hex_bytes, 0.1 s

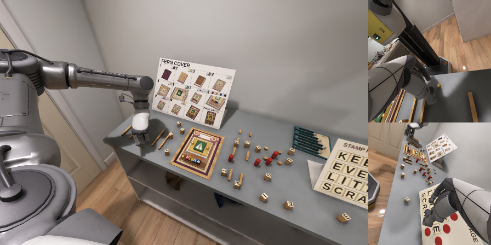R 569 387 137, 0 100 0, -57 0 82, 9, tips 17 33 122, 18 69 124, 7 47 80, -11 43 71. L -188 498 438, 0 100 -1, -8 1 100, 9, tips 17 -33 123, 18 -69 124, 7 -47 80, -11 -43 71. Base. Head 26 41. Camera 540, 0 66 75, 100 0 0

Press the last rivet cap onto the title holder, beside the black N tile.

7FC7FC803800800800E8E80080080080080080080080080080080080082F7F58768008027F2E88800800800800800800800800800800800800800800800800800
